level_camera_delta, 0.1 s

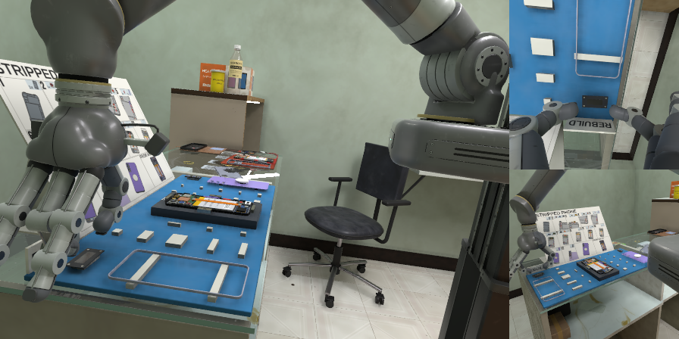R -202 200 391, 1 100 0, -8 0 -100, 49, tips 0 -37 159, 30 125 157, 0 35 160, -30 125 157. Base. Camera 240, 2 21 98, 100 -10 0

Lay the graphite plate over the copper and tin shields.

R498500497500499501499t500500500i500500500m500501500r500500500 B500500500
